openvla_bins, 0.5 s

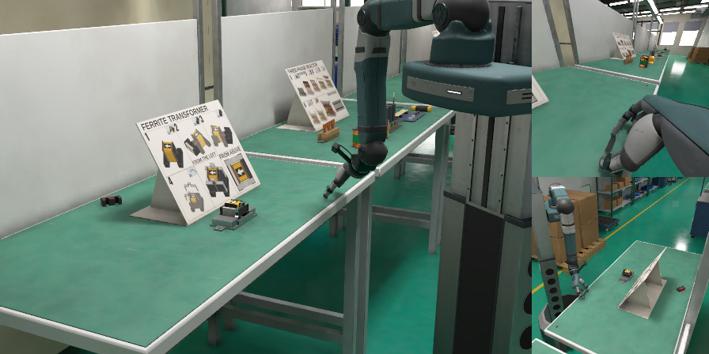R 193 38 1988, -59 70 40, 31 -27 91, 41, tips 15 9 125, 15 85 126, 6 44 74. Base. Camera 608, 0 -96 -28

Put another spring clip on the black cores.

128 128 128 128 128 128 52 129 144 126 129 111 126 128 128 124 128 128 128
